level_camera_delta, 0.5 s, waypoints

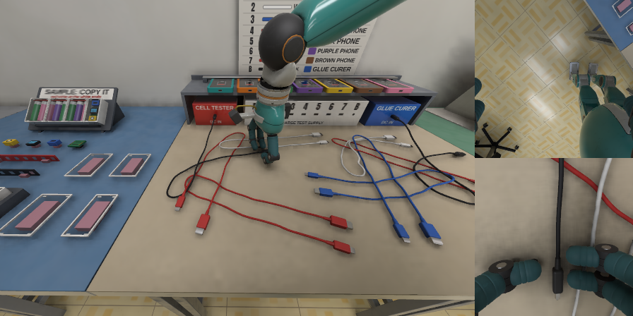R 62 250 326, -3 99 12, -27 -12 96, 20, tips 0 -19 130, 12 18 130, -12 18 130. L -401 -237 -157, 0 100 0, 70 0 72, 126, tips 0 75 145, 12 -74 147, -12 -74 147. Base. Head -46 39. Camera 254, 0 63 78, 100 0 0

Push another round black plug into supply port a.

R504500491496500499501t500499500i500500500m500500500 L500500500 B500500500 E501500
